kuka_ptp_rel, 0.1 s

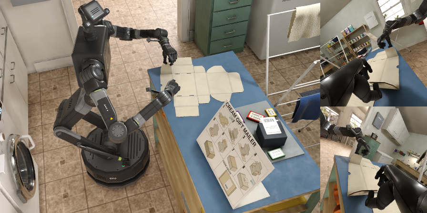R joints 39 53 -41 110 101 -46 -29, 437 -116 64, 3 48 -88, 46 77 44, 23, tips 19 21 105, 16 75 108, 6 43 74, -10 40 66, -21 39 60. L joints 30 45 -26 111 92 -57 -27, 436 119 62, 3 -47 -88, -47 77 -43, 20, tips 20 -24 104, 16 -75 108, 6 -43 74, -10 -40 66, -21 -39 60. Torso joints 279. Base. Camera 402 -1499 1412, -2 68 -73, 100 -2 -4

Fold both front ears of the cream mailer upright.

R: GRIP(25.4)
L: GRIP(23.9)
L: SET_thumb({thumb_x -1.2, thumb_y 1.1, thumb_z 0.2})
